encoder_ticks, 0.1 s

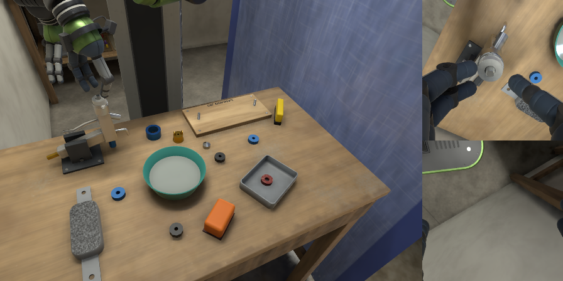R joints 0 -42 122 0 -110 0, 156 -221 106, 18 0 -98, 98 0 18, 126, tips 0 -75 146, 12 74 147, -12 74 147. L joints -49 6 100 -42 -110 -92, 396 -42 206, 0 0 -100, 61 79 0, 31, tips 0 25 146, 12 -23 146, -12 -23 147. Torso joints 816. Camera 923 180 563, -71 6 -70, 3 100 6
2044,1565,3440,2049,800,2053,126,0,-75,146,12,74,147,-12,74,147,1485,2120,3186,1571,797,1003,31,0,25,146,12,-23,146,-12,-23,147,816

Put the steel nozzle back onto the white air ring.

2042,1565,3440,2050,800,2055,126,0,-75,146,12,74,147,-12,74,147,1507,2097,3297,1550,756,939,32,0,25,146,12,-24,146,-12,-24,147,816
